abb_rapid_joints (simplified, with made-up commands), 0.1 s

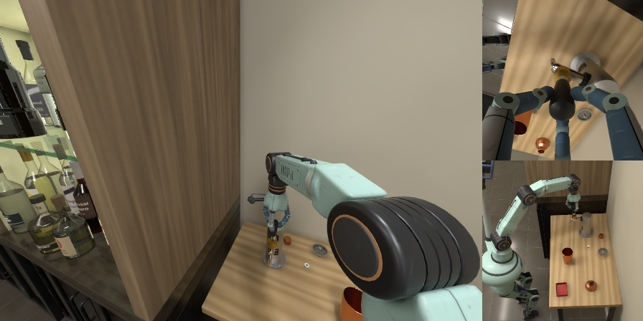R joints -7 26 67 -1 79 35, 555 68 286, 0 0 -100, 88 -47 0, 24, tips 0 -21 146, 17 10 146, -18 10 145. Torso joints 258. Camera 67 208 727, 94 -3 -34, -3 -100 0
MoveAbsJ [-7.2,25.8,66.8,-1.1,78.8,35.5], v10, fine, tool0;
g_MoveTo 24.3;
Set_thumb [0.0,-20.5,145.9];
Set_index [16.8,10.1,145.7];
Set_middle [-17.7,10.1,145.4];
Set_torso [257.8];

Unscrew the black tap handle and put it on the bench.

MoveAbsJ [-7.1,25.8,66.8,-1.2,78.9,7.4], v10, fine, tool0;
g_MoveTo 9.3;
Set_thumb [0.0,-6.6,139.1];
Set_index [-0.3,-1.4,135.8];
Set_middle [-1.3,1.2,136.6];
